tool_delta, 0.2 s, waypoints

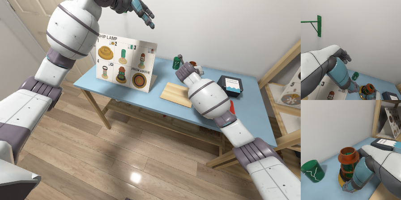R 275 523 649, -8 79 61, 98 -6 20, 92, tips 22 2 153, 35 115 155, 10 115 154. L 2 194 658, 77 64 2, 3 0 -100, 95, tips 21 0 153, 29 -115 155, 6 -115 155. Base. Camera 569, 0 78 62, 100 0 0

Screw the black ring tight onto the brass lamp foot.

R499501500548505439504t500498500i499502500m499501500 L500500501500499500499t500499500i500501500m500501500 B500500500
